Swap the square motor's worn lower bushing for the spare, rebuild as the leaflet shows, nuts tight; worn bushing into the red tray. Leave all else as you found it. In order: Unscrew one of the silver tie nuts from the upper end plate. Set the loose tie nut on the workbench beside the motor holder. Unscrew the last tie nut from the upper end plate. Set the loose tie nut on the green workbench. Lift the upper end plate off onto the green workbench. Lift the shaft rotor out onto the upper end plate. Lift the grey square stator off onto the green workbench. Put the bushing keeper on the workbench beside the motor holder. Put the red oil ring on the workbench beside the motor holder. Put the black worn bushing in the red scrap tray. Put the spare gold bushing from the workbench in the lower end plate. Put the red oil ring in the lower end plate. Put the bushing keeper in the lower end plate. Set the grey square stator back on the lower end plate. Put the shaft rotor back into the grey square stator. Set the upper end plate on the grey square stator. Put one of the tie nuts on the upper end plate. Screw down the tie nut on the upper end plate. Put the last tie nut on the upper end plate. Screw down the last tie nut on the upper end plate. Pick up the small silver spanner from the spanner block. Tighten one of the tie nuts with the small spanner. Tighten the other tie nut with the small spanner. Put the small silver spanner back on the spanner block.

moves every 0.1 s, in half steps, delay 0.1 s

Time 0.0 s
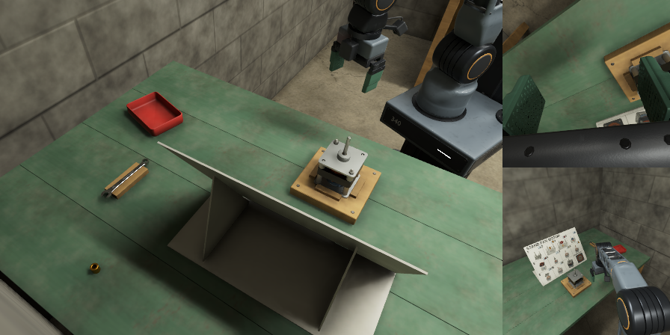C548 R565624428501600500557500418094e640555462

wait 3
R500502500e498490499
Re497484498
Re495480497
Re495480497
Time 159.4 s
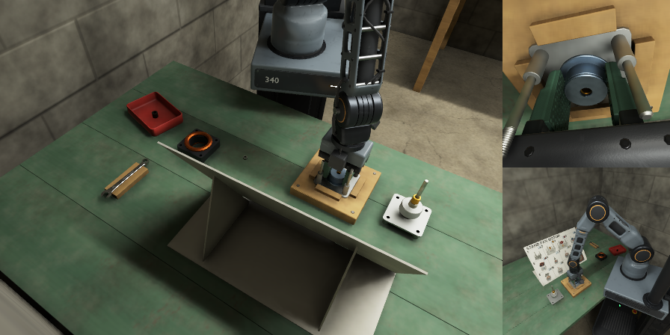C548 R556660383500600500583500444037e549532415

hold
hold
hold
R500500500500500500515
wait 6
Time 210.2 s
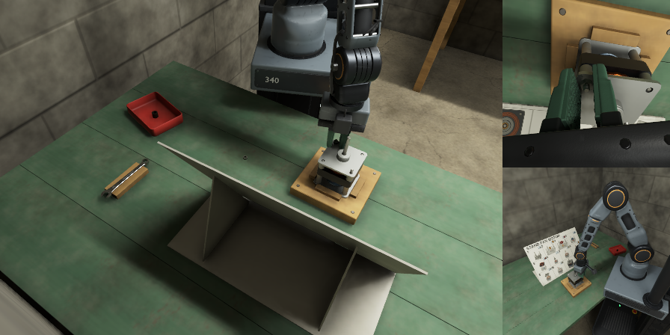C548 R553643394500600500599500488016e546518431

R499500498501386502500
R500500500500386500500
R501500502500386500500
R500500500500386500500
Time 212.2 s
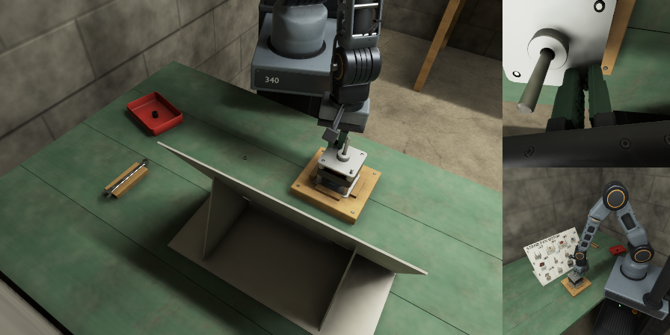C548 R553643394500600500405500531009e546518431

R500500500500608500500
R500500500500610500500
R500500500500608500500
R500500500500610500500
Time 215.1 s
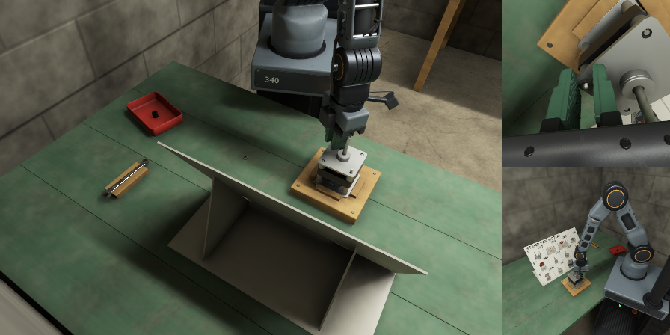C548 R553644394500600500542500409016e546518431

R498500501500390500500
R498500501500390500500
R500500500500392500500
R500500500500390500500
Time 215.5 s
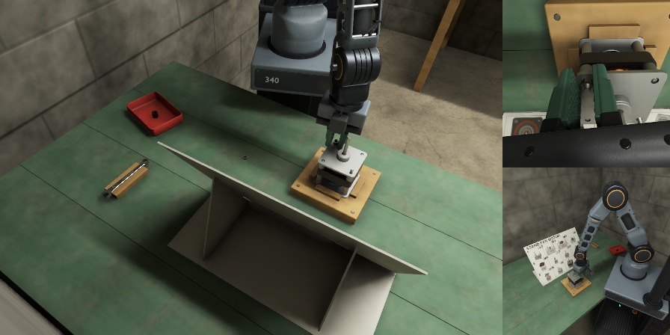C548 R553644394500600500595500469016e546518431

R500500500498390501500
R500500500498390501500
R500500500501390502500
R499500498501390502500
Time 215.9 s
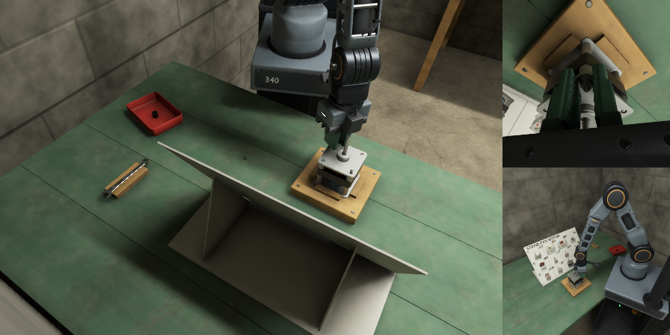C548 R553644394500600500587500550016e545518431

R500498500500390500500
R500500500500390500500
R500500500501390502500
R500500500501390502500
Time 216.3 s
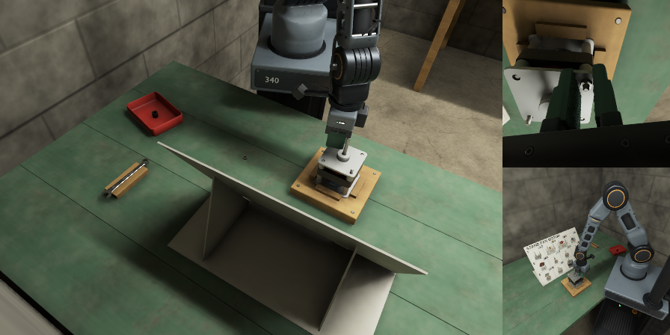C548 R553644394500600500520500598016e546518431

R500500500500392500500
R500500500500390500500
R500500500500390500500
R500500500500390500500
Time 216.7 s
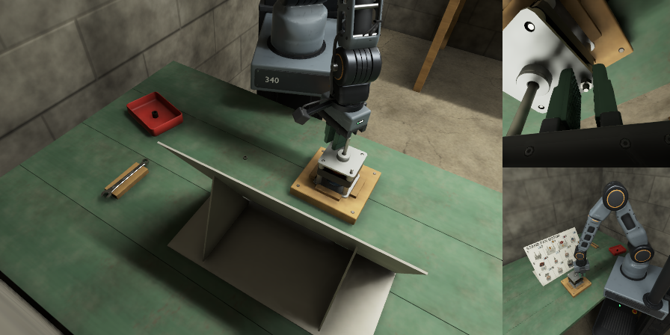C548 R553644394500600500441500581016e546518431

R500500500500398500484
R500500500500438500500
R500498500500480500500
hold
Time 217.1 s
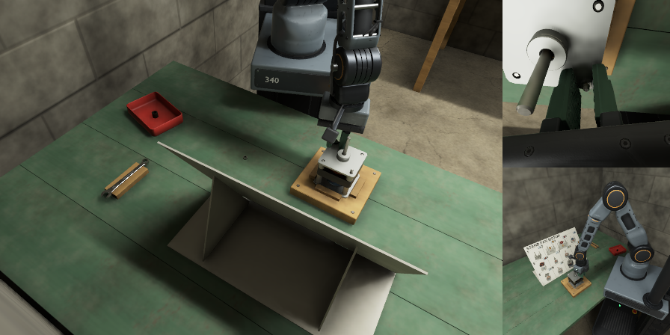C548 R553644394500600500403500525016e546518431

hold
R500500500500500500500
R500500500500508500500
R500500500500546500500
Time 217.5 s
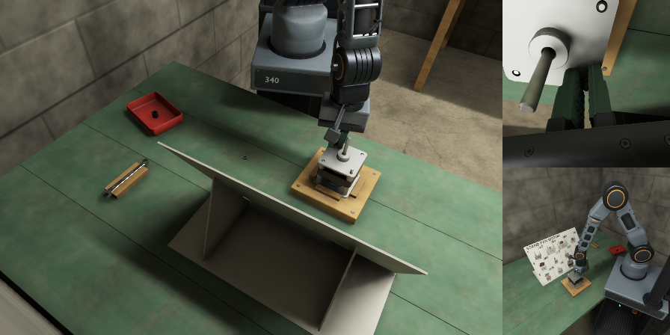C548 R553643394500600500403500524009e546518431

R500500500500588500500
R500500500500606500500
R500500500500610500500
R500500500500610500500
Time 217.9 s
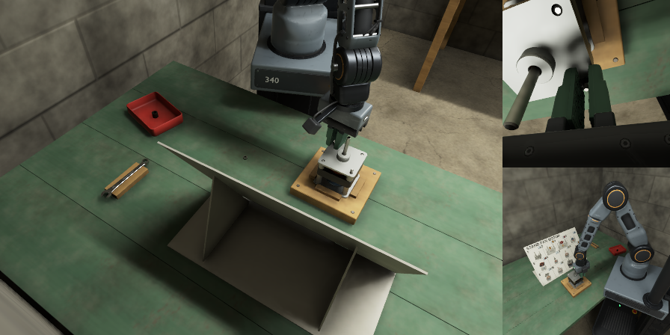C548 R553643394500600500430500571009e546518431

R500500500499610498500
R500500500499610498500
R500500500500612500500
R500500500500610500500
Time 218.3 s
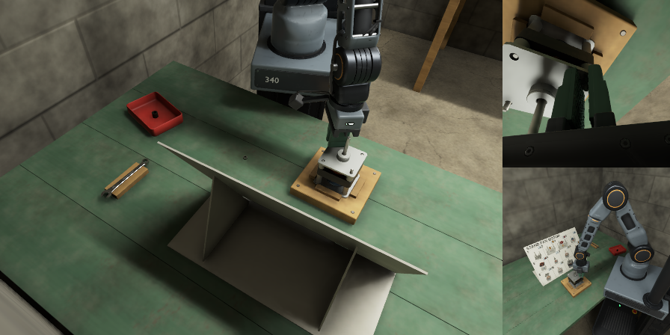C548 R553644394500600500507500600009e546518431

R500500500500612500500
R500500500500612500500
R500500500500610500500
R500500500499610498500
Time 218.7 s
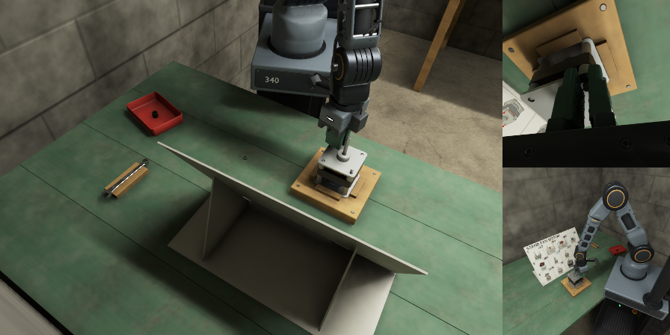C548 R553644394500600500579500561009e546518431

R500500500499608498500
R500500500500610500500
R500500500500612500500
R500500500500610500500
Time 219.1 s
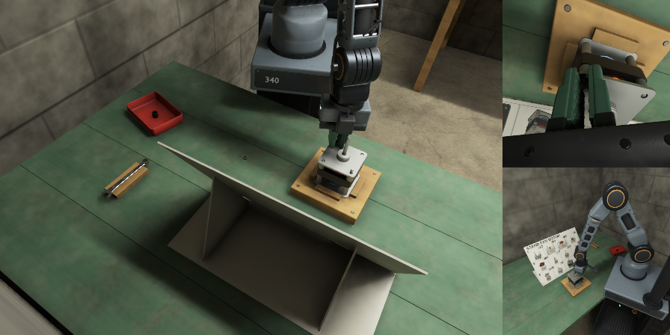C548 R553644394500600500598500482009e546518431

R500500500499610498500
R500500500499610498500
R500500500500612500500
R500500500500612500500
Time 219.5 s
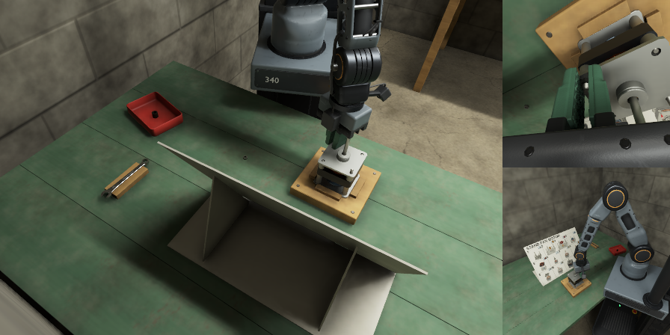C548 R553644394500600500552500415009e546518431

R500500500500610500500
R498500501500612500500
R498500501500604500500
R500500500500566500500
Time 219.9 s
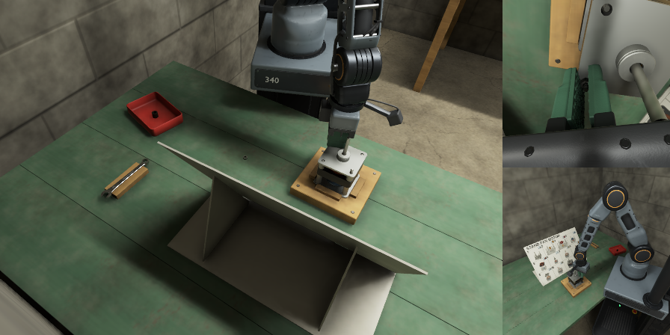C548 R553644394500600501471500404009e546518431

hold
R498500501498504501500
hold
hold
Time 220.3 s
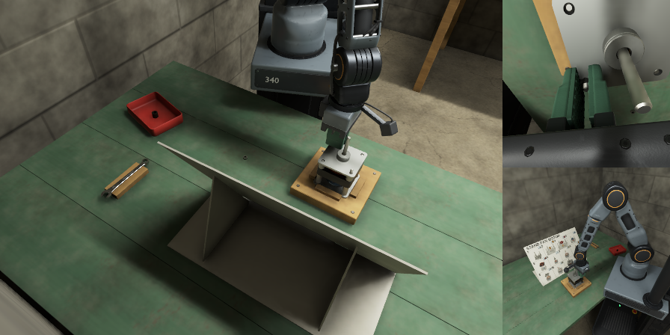C548 R553644394500600500445500416009e546518431

R498500501500502500510
R498500501500502500509
hold
hold
R500496500500500500512
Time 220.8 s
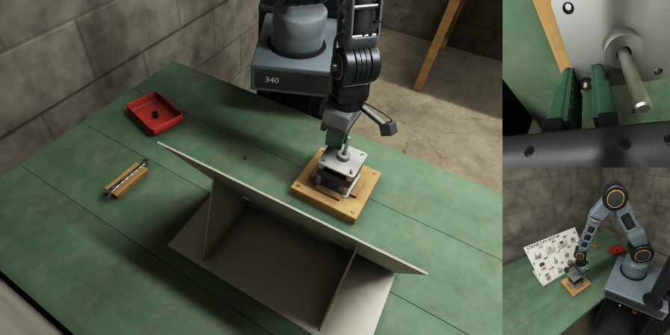C548 R553644394500600500444500417018e546518431

R502476499
R496456501498496501500
R477464506498478501500
R454488512500458500500
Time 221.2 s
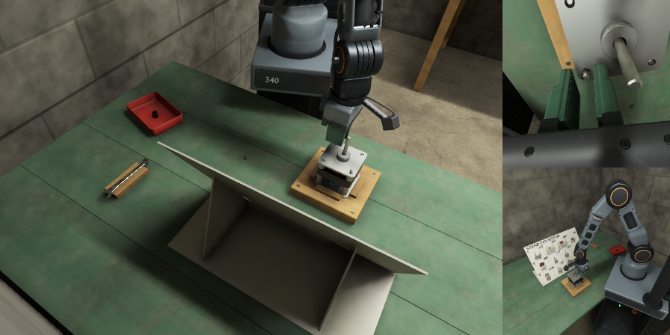C548 R553639394500600500445500416018e544515435

R428518519502436501500
R413538525501420502500
R406546529501414502500
R404546529501412502500
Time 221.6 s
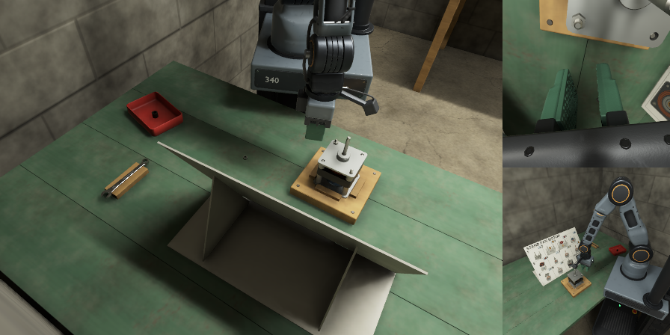C548 R539641398500600500488500401027e538515435

R404548529501412502500
R406548529501414502500
R414542527501420502500
R423536522501430502500
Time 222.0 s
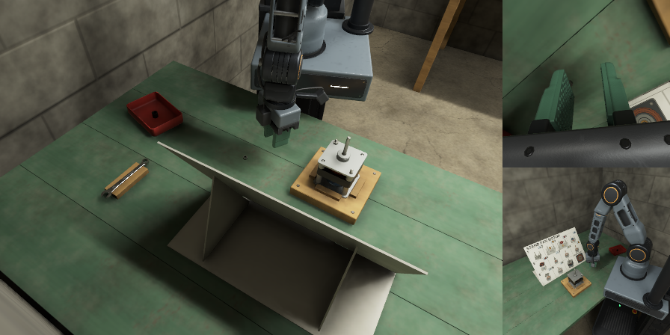C548 R518651404500600500551500414030e525520428

R442528517501446502500
R462520512500464500500
R481510505500482500500
hold
